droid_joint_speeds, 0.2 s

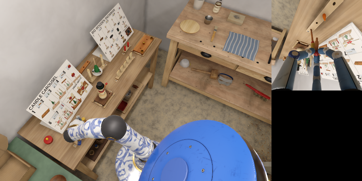R joints -21 20 -2 120 -54 41 52, 515 17 157, 36 -44 -82, 93 23 29, 11, tips 0 -14 146, 11 6 146, -12 7 146. Torso joints 539. Base. Camera 5 232 1281, 25 -45 -86, -87 -48 0

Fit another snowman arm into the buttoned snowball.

[0.18, -0.35, 0.12, -0.19, 0.36, 0.37, -0.96, 1.00, 0.000, 0.000, 0.000, 0.000, 0.000, 0.000, 0.000, 0.000, 0.000, 0.000, 0.000, 0.000, 0.00]
